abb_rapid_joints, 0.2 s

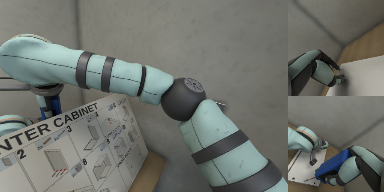R joints 132 33 -81 74 111 -98 100, 601 50 209, 5 1 -100, 100 2 5, 37, tips 12 13 104, 17 64 106, 3 62 105. L joints 95 43 -72 62 64 -37 50, 790 102 34, 40 -15 -90, -86 29 -43, 9, tips 13 -24 104, 13 -54 105, 5 -37 62. Torso joints 142. Base. Head -28 7. Camera 219 -43 411, 82 -46 -34, -45 -89 12
T_ROB_R: MoveAbsJ [131.8,33.1,-80.8,73.6,110.7,-98.0,99.7], vmax, fine, tool0;
T_ROB_R: g_MoveTo 37.2;
T_ROB_R: Set_thumb [11.7,13.1,104.1];
T_ROB_R: Set_index [17.4,63.6,105.6];
T_ROB_R: Set_middle [3.5,62.3,105.4];
T_ROB_L: MoveAbsJ [95.0,42.8,-71.9,61.7,63.5,-36.5,49.6], vmax, fine, tool0;
T_ROB_L: g_MoveTo 9.1;
T_ROB_L: Set_thumb [13.4,-24.0,103.6];
T_ROB_L: Set_index [12.7,-54.5,105.5];
T_ROB_L: Set_middle [5.4,-36.9,61.9];
Set_torso [141.6];
Set_base [0.0,0.0,0.0];
Set_head [-27.6,6.5];

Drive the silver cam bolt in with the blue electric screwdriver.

T_ROB_R: MoveAbsJ [131.3,32.6,-81.3,73.4,110.4,-98.0,100.0], vmax, fine, tool0;
T_ROB_R: g_MoveTo 22.3;
T_ROB_R: Set_thumb [11.8,28.6,101.5];
T_ROB_R: Set_index [17.8,60.8,105.1];
T_ROB_R: Set_middle [4.2,44.9,99.2];
T_ROB_L: MoveAbsJ [94.6,42.2,-72.2,60.8,63.0,-35.8,49.2], vmax, fine, tool0;
T_ROB_L: g_MoveTo 35.1;
T_ROB_L: Set_thumb [12.4,1.9,104.7];
T_ROB_L: Set_index [12.5,-54.3,105.5];
T_ROB_L: Set_middle [5.3,-36.8,61.7];
Set_torso [140.2];
Set_base [0.2,-0.1,0.0];
Set_head [-27.4,6.5];
